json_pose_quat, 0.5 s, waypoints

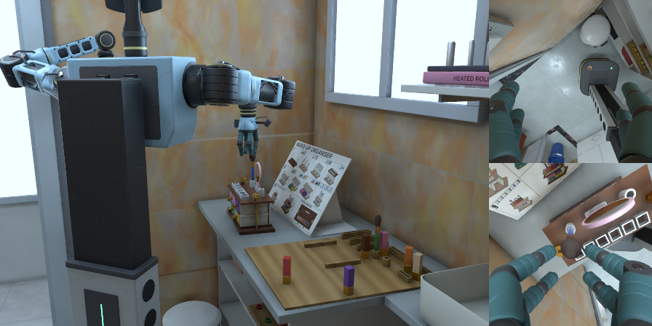R 566 -126 257, -2 -1 -100, -100 -6 2, 31, tips 18 -24 131, 19 24 131, -19 23 131, -19 -23 131. L 353 336 450, 0 0 -100, 0 -100 0, 112, tips 19 66 131, 19 -66 131, -19 -66 131, -19 66 131. Base. Camera -952 -696 568, 91 35 -21, 36 -93 -1
{"right": {"position": [0.566, -0.126, 0.257], "rotation": [0.008, 0.729, -0.685, -0.004], "gripper": 0.031, "thumb": [0.018, -0.024, 0.131], "index": [0.019, 0.024, 0.131], "middle": [-0.019, 0.023, 0.131], "ring": [-0.019, -0.023, 0.131]}, "left": {"position": [0.353, 0.336, 0.450], "rotation": [0.000, 1.000, 0.000, -0.001], "gripper": 0.112, "thumb": [0.019, 0.066, 0.131], "index": [0.019, -0.066, 0.131], "middle": [-0.019, -0.066, 0.131], "ring": [-0.019, 0.066, 0.131]}, "base": [0.000, 0.000, 0.000]}

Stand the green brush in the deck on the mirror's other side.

{"right": {"position": [0.535, -0.213, 0.287], "rotation": [0.009, 0.731, -0.682, -0.009], "gripper": 0.032, "ring": [-0.019, -0.024, 0.131]}, "left": {"position": [0.353, 0.335, 0.451], "rotation": [-0.001, 1.000, 0.000, -0.001]}}
